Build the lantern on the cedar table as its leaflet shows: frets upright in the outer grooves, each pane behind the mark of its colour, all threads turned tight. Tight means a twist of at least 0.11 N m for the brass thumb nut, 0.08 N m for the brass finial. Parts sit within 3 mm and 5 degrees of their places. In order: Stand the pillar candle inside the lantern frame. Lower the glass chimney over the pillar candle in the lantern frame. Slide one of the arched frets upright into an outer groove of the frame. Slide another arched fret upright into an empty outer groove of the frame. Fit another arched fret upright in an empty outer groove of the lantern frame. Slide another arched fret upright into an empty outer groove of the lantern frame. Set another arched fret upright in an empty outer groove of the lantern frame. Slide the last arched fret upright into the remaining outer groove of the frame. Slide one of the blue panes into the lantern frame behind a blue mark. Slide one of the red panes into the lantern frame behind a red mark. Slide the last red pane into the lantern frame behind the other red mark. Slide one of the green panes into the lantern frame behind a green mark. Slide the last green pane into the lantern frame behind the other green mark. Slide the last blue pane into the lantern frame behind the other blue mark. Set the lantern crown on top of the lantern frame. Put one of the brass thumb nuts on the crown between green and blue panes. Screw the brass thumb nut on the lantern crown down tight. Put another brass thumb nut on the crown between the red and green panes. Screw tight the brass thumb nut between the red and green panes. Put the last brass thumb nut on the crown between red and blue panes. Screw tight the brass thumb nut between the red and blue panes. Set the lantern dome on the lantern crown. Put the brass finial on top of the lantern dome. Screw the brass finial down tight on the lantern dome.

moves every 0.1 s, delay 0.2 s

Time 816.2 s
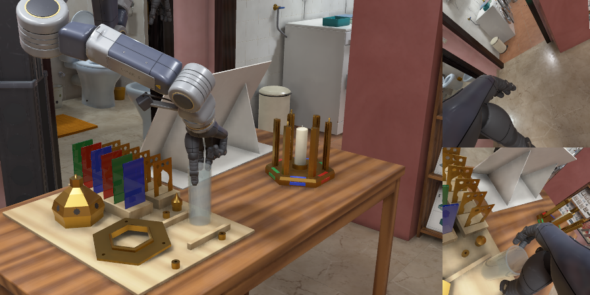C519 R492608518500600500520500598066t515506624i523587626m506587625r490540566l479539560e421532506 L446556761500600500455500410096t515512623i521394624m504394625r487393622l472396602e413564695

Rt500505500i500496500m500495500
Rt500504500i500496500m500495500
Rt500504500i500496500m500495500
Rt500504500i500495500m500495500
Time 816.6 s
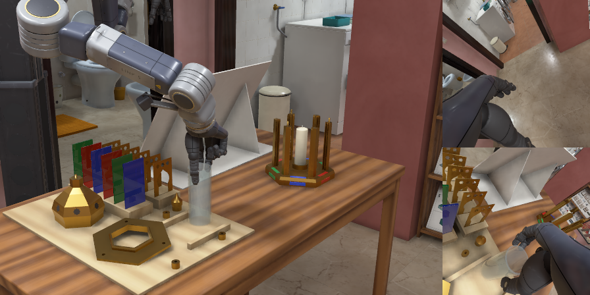C519 R492608518500600500520500598055t515512624i523582626m506581625r490540566l479539560e421532506 L446556761500600500455500410096t515512623i521394624m504394625r487393622l472396602e413564695

Rt500504500i500495500m500495500
Rt499504500i500495500m500495500
Rt500499500i500495500m500500499
Rt500503500i500498500m500498500
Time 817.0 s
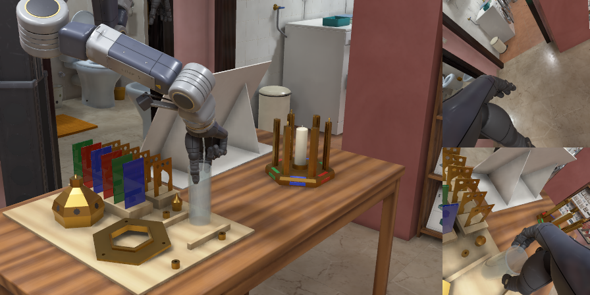C519 R492608518500600500520500598046t515515625i523577626m506576626r490540566l479539560e421532505 L446556761500600500455500410096t515512623i521394624m504394625r487393622l472396602e413564695

R499500500t501510499i500496499m500495499r500500498l500501498
Rt501518497i500494498m500492498r500500497l500500497
Rt501519496i499492498m500492497l501500497
R499498500t501519497i499491499m500490498r500500497l501500497
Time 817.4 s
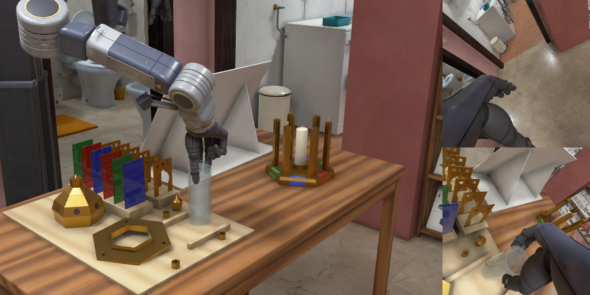C519 R492608518500600500520500598044t515516624i524575625m506575625r490540564l479539558e421532506 L446556761500600500455500410096t515512623i521394624m504394625r487393622l472396602e413564695

R499489501t501518497i499490499m500490498r500500497
R500478502l500500498e495488493
R503465510500506500500r500500497l500500498
R508457520500514500500
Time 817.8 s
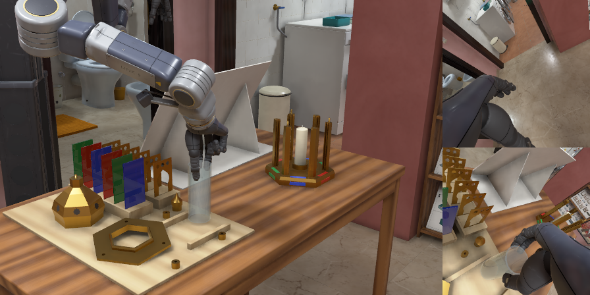C519 R493604518500600500520500598043t515517624i524575626m506574626r491540561l479539555e420530504 L447556761500600500455500410096t515512623i521394624m504394625r487393622l472396602e413564695

R514459533500522500500r500501497l500501498
R519466542500528500500e487495498
R522470547500531500500e495494497
R525471548500531500500r499501499l500501499e505493496
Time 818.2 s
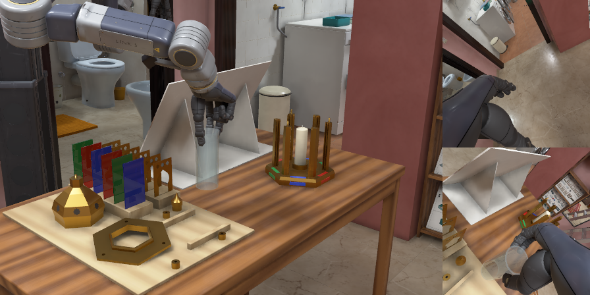C519 R499588531500600500548500588043t515517624i524575626m506574626r491541558l479540553e413526502 L446556761500600500455500410096t515512623i521394624m504394625r487393622l472396602e413564695

R529471548501529499500e520491495
R532471547501526499500e535492497
R536472546501521499500t502518497r500501499l500501499e549495502
R541474544501517499500e558496508
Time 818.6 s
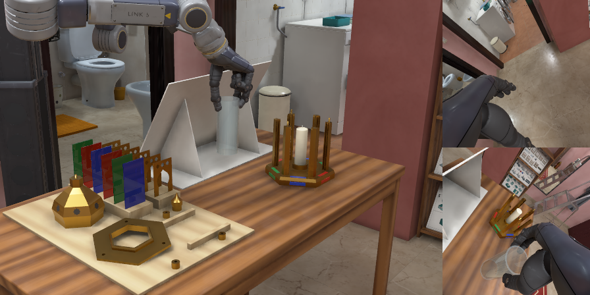C519 R511575551500600499580501560043t515517624i524575626m506574626r490541557l478541552e422523501 L446556761500600500455500410096t515512623i521394624m504394625r487393622l472396602e413564695

R544477541500512499500e562494514
R546478539500509500500e563490519
R547479539500507500500e561488525
R547479539500507499500e557486530
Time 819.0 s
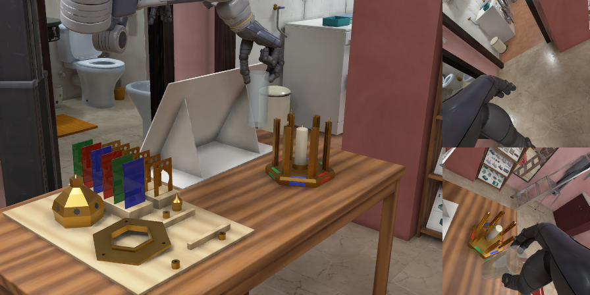C519 R530565569500600500590500543043t516517624i524575626m506574626r490542556l478542551e448520506 L447557761500600500455500410096t515512623i521394624m504394625r487393622l472396602e413564694

R547479538500507499500e553485535
R544486536500506499500e546486537
R531514525500504499500e527502530
R516544512e508519520
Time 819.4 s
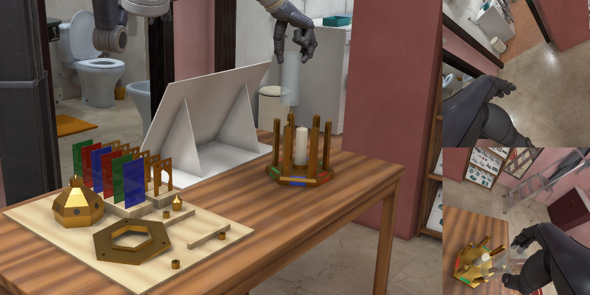C519 R551558586500600500594500534043t516517624i524575626m506574626r490542556l478542551e472513521 L446557761500600500455500410096t515512623i521394624m504394625r487393622l472396602e413564694

R504561502501501500500e497528513
R499565498e493529511
R498562496e493527511
R498555498500500499500e494524512
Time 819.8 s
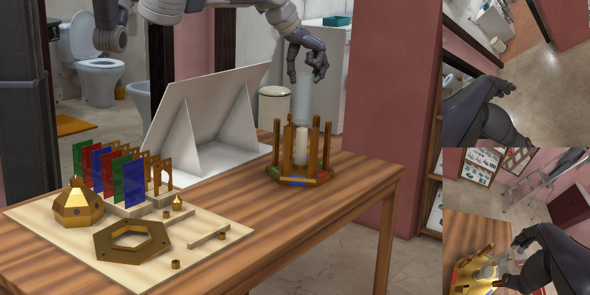C519 R556580590499600500595500532043t516517624i524575626m506574626r490542556l478542551e473523528 L446557761500600500455500410096t515512623i521394624m504394625r487393622l472396602e413564694

R498542498e496518510
R498528498e498511508
R498513499
hold
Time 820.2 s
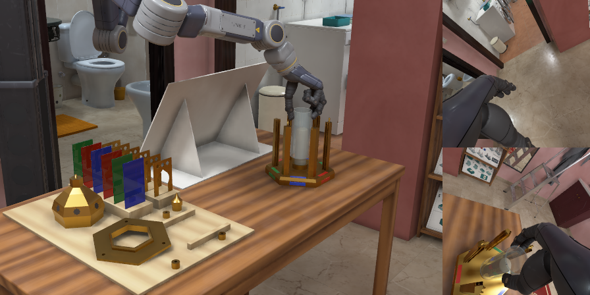C519 R556599590500600500595500532043t516517624i524575626m506574626r490542556l478542551e471531532 L447557761500600500455500410096t515512623i521394624m504394625r487393622l472396602e413564695

hold
hold
hold
hold
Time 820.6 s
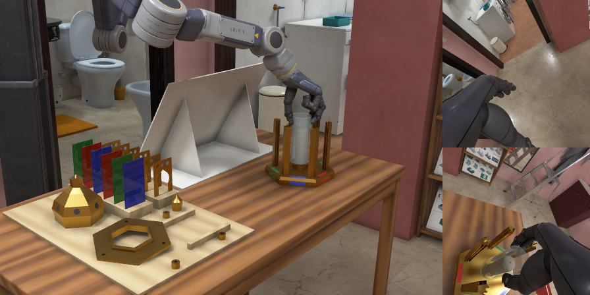C519 R555600590500600500595500532043t516517624i524575626m506574626r490542556l478542551e471531533 L446557761500600500455500410096t515512623i521394624m504394625r487393622l472396602e413564694

R500499499499500500500
R501499498
hold
R499499499
hold
